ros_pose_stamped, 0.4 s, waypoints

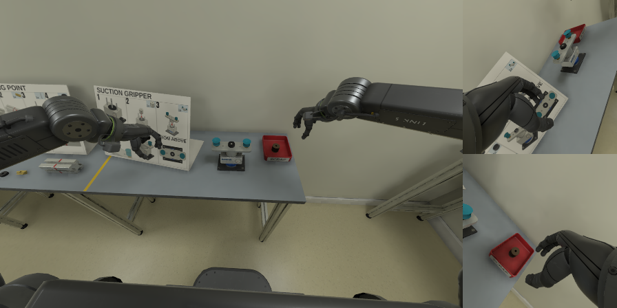R 563 -219 196, 1 0 -100, 99 15 1, 45, tips 12 10 105, 20 68 106, 5 68 105, -9 34 56, -18 34 49. L 447 274 193, 0 0 -100, -88 47 0, 38, tips 13 -14 105, 20 -65 106, 5 -65 105, -8 -34 55, -18 -33 50. Base. Head 3 49. Camera 131 4 552, 66 3 -75, 5 -100 0
right_pose: {position: {x: 0.5635, y: -0.2193, z: 0.1965}, orientation: {x: 0.652, y: 0.758, z: 0.004, w: 0.005}}
right_gripper: {position: 0.0451}
right_thumb: {thumb_x: 0.0124, thumb_y: 0.0102, thumb_z: 0.1046}
right_index: {index_x: 0.0201, index_y: 0.0680, index_z: 0.1057}
right_middle: {middle_x: 0.0053, middle_y: 0.0678, middle_z: 0.1052}
right_ring: {ring_x: -0.0086, ring_y: 0.0337, ring_z: 0.0555}
right_little: {little_x: -0.0184, little_y: 0.0335, little_z: 0.0489}
left_pose: {position: {x: 0.4469, y: 0.2742, z: 0.1928}, orientation: {x: -0.513, y: 0.858, z: -0.001, w: 0.001}}
left_gripper: {position: 0.0384}
left_thumb: {thumb_x: 0.0130, thumb_y: -0.0137, thumb_z: 0.1046}
left_index: {index_x: 0.0197, index_y: -0.0648, index_z: 0.1056}
left_middle: {middle_x: 0.0055, middle_y: -0.0645, middle_z: 0.1053}
left_ring: {ring_x: -0.0084, ring_y: -0.0339, ring_z: 0.0554}
left_little: {little_x: -0.0180, little_y: -0.0331, little_z: 0.0499}
base: {forward: 0.0000, left: 0.0000, turn_left: 0.000}
head: {pan: 0.050, tilt: 0.850}

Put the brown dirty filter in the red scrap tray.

right_pose: {position: {x: 0.5556, y: -0.2230, z: 0.2040}, orientation: {x: 0.652, y: 0.758, z: 0.000, w: 0.001}}
right_thumb: {thumb_x: 0.0125, thumb_y: 0.0094, thumb_z: 0.1046}
right_index: {index_x: 0.0201, index_y: 0.0681, index_z: 0.1057}
right_middle: {middle_x: 0.0053, middle_y: 0.0677, middle_z: 0.1052}
right_ring: {ring_x: -0.0087, ring_y: 0.0337, ring_z: 0.0550}
right_little: {little_x: -0.0183, little_y: 0.0336, little_z: 0.0490}
left_pose: {position: {x: 0.4476, y: 0.2745, z: 0.1924}, orientation: {x: -0.513, y: 0.858, z: -0.001, w: 0.001}}
left_gripper: {position: 0.0382}
left_thumb: {thumb_x: 0.0131, thumb_y: -0.0138, thumb_z: 0.1046}
left_middle: {middle_x: 0.0057, middle_y: -0.0648, middle_z: 0.1054}
left_ring: {ring_x: -0.0085, ring_y: -0.0340, ring_z: 0.0549}
left_little: {little_x: -0.0175, little_y: -0.0333, little_z: 0.0490}
base: {forward: 0.0000, left: 0.0001, turn_left: 0.000}
head: {pan: 0.051, tilt: 0.850}
